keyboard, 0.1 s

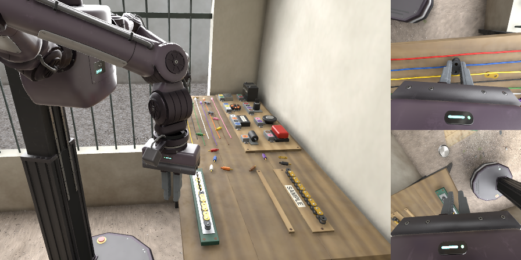R -41 403 507, 0 100 0, -97 0 23, 10. L -59 582 1374, 0 100 0, 5 0 100, 17. Base. Camera 596, 1 44 90, 100 -2 0

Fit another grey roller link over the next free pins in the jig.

L> a1 r12 x16
